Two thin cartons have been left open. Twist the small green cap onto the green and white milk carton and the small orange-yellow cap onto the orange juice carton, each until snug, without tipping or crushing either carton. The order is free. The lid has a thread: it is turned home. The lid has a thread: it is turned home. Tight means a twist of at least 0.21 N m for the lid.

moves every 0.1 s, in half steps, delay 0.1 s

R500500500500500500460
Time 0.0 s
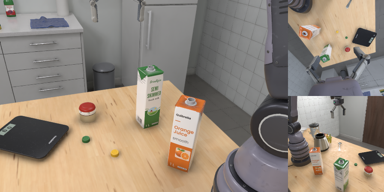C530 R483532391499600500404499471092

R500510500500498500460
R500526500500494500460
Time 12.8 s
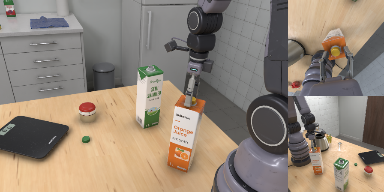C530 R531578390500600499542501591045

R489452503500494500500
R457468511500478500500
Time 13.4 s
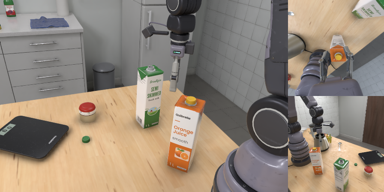C530 R516570394501600499515501599045

R411532523499432502500
R415534522499430502500
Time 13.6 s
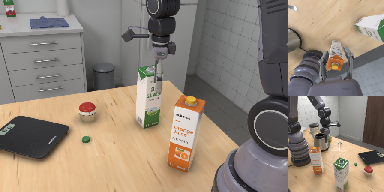C530 R506573396501600500489501599045

R417538521500430500500
R420540520500428500500
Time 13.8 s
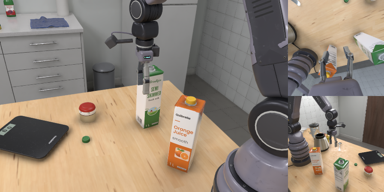C530 R496577399501600499463501593045

R424542519499428502500
R426548518499428502500
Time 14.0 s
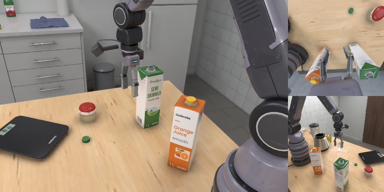C530 R487581401502600500439501579045

R429552520501428502500
R431554519501428502500
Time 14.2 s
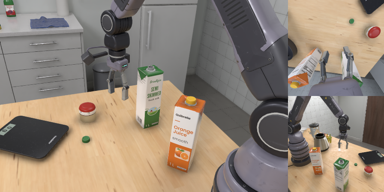C530 R479586403501600499419501559045

R432560516500428500500
R436568515500430500500
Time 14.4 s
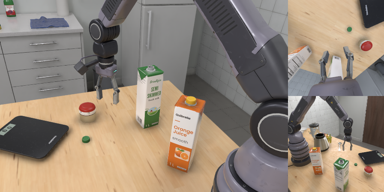C530 R471592405501600500406501535045

R442574516500432500500
R448580514501434502500
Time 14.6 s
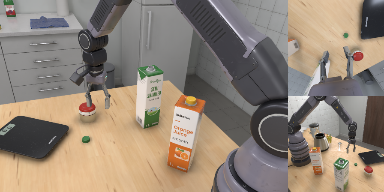C530 R464600407501600500400501509045

R453586512499436502500
R467584508500446500500
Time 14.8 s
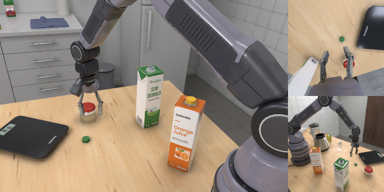C530 R458609408501600501401501483045

R481576506500458500500
R492554502500472500500
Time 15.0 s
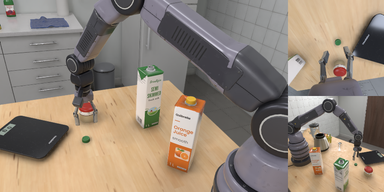C530 R454618409501600501407501462045

R498532501501484502500
R500514500
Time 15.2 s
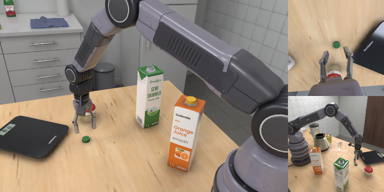C530 R453625410501600501412501452045

hold
R500500500
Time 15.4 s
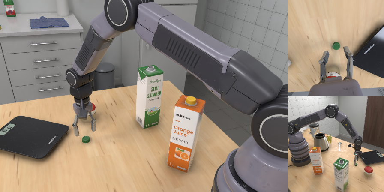C530 R452627410500600501414501449045

hold
R500502500
R500510500
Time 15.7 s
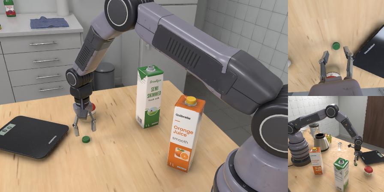C530 R452627410500600501414500449045

R500518500
R499526498
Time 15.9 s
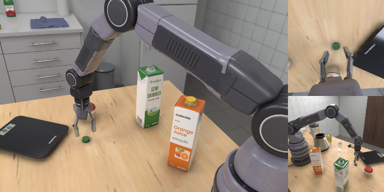C530 R452628410500600501414501449045

R499530498498500501500
R499524498
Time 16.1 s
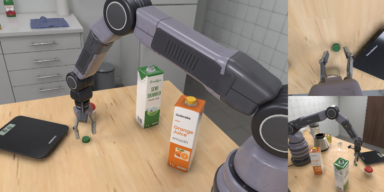C530 R452631409500600501414501449045

R500514500500500500460
R500508500499500498460
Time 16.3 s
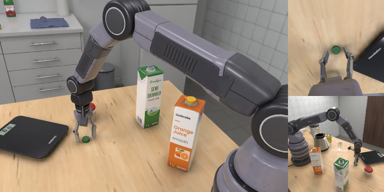C530 R452633409500600500414500449045

R500502500500500500460
R500500500500500500461
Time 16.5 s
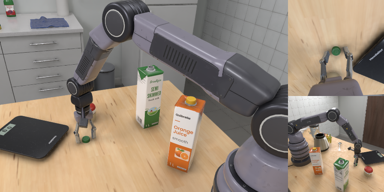C530 R452634409501600500414500449039

hold
hold
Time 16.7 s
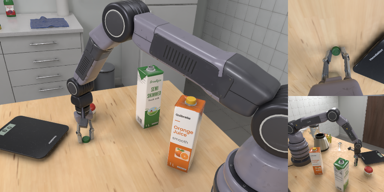C530 R452634409500600500414500449026

hold
hold
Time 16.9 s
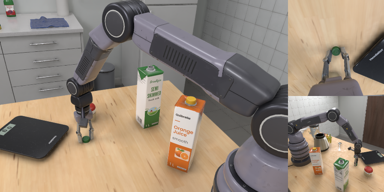C530 R452634409501600500414500449026

hold
hold
R500484500500494500500
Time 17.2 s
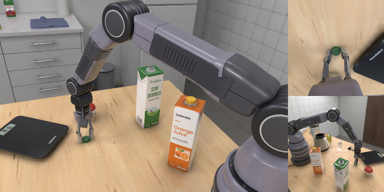C530 R452634409501600500414500449026

R502464501500484500500
R506438505500468500500
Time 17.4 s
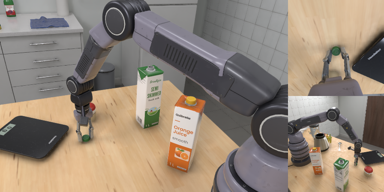C530 R452632409500600500416500446026

R511418507500454500500
R516408510498444501500
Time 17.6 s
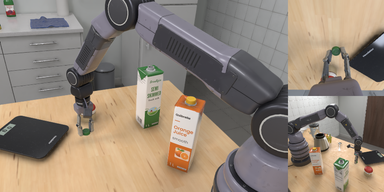C530 R453624410500600500424500435026

R521408513498438501500
R527414515500436500500
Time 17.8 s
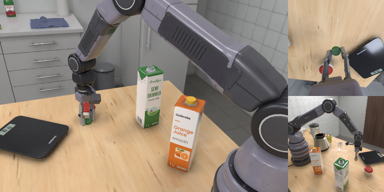C530 R455614411500600500441500419026

R532420517500434500500
R536424521500432500500
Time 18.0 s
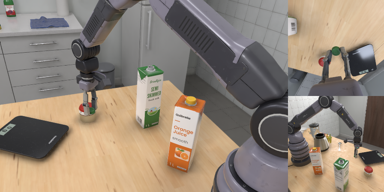C530 R459604413500600500462500407026

R539428524500430500500
R544432526499430498500
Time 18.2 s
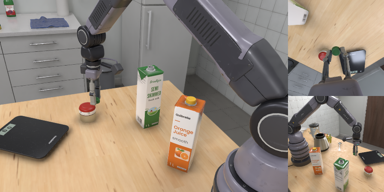C530 R463596415500600500488500401026

R546436528499430498500
R550440529500430500500
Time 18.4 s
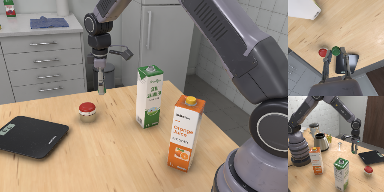C530 R468588418500600500515500401026

R554444532498432501500
R559450534498432501500
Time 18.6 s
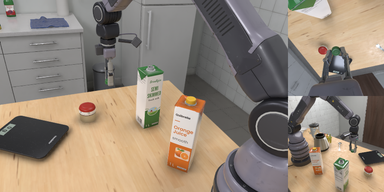C530 R474582422500600500540500408026

R564454537500432500500
R569458540500432500500
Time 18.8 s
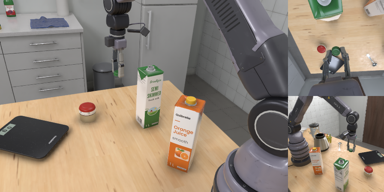C530 R480577426500600500562500422026

R574464542500434500500
R579474547500436500500
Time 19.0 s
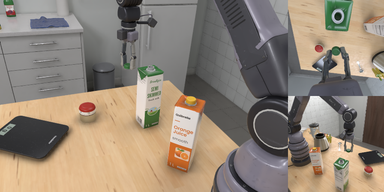C530 R488572430500600500580500440026

R581484546500442500500
R561496536500458500500
